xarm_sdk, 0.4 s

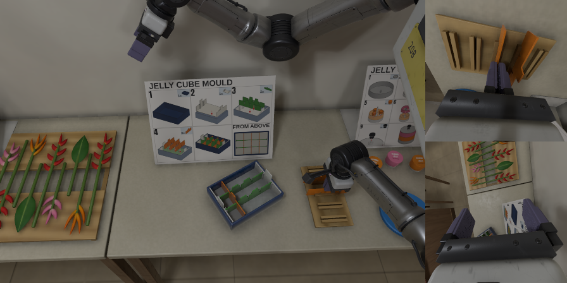R 672 -174 459, 57 24 -78, 17 -97 -17, 94. L 96 -50 65, 0 0 -100, 19 -98 0, 3. Base. Camera 383 464 960, 10 -58 -81, -99 -14 -2
right.set_servo_cartesian([672.3, -174.4, 459.1, -167.9, -36.6, 2.9])
right.set_gripper_position(850)
left.set_servo_cartesian([96.4, -50.5, 65.0, -179.9, -0.3, 11.2])
left.set_gripper_position(25)
base.move(0.0, 0.0, 0.0)

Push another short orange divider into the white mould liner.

left.set_servo_cartesian([96.3, -50.4, 78.0, -180.0, -0.3, 11.2])
left.set_gripper_position(4)
base.move(0.2, 0.0, 0.0)
